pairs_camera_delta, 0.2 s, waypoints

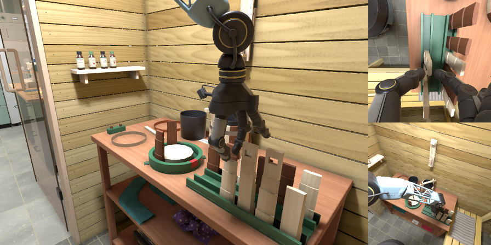R 121 70 562, 6 93 36, 73 -29 61, 18, tips 0 -21 176, 30 124 157, 0 20 178, -30 122 160. Camera 1191, 0 -95 -31

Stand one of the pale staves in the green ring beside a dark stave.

position x=+2 y=+13 z=+4 grip=-1 thumb thumb_x=+0 thumb_y=+0 thumb_z=+0 index index_x=+0 index_y=+0 index_z=+0 middle middle_x=+0 middle_y=+0 middle_z=+0 ring ring_x=+0 ring_y=+4 ring_z=-4
